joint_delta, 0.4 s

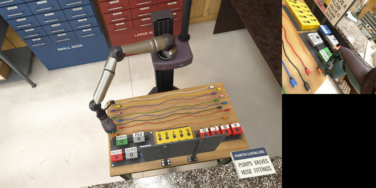R joints 73 76 37 54 2 54 -90, 491 -449 126, -1 2 -100, 89 46 0, 7, tips 16 29 123, 16 57 123, 6 43 73, -10 40 65, -22 39 59. Torso joints 855. Base. Camera 1012 -174 1408, -51 -4 -86, 12 99 -12

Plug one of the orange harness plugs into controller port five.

R503554513486482414407505t499499502i498509503m500500500r500500501l500500501 B500500500
